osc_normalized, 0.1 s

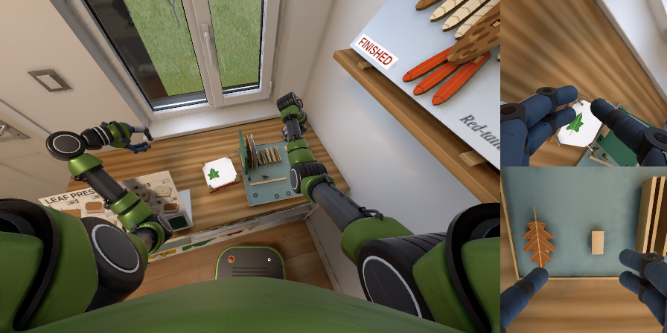R 714 -226 905, -5 -2 -100, -29 96 0, 67, tips 0 -43 145, 12 41 147, -12 41 146. L 532 419 1075, 46 -23 -86, 66 -56 50, 12, tips 0 15 145, 12 -14 146, -12 -14 146. Base. Head 1 59. Camera 103 2 1597, 52 0 -85, 1 -100 0

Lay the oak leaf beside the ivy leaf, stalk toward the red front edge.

[0.010, -0.103, -0.073, 0.015, -0.020, -0.026, -0.07, 0.000, 0.000, 0.000, 0.000, 0.000, 0.000, 0.000, 0.000, 0.000, 0.000, 0.000, 0.000, 0.000, 0.000, 0.000, 0.80, 0.000, 0.000, 0.000, 0.000, 0.000, 0.000, 0.000, 0.000, 0.000, 0.000, 0.000, 0.000, 0.000, 0.000]
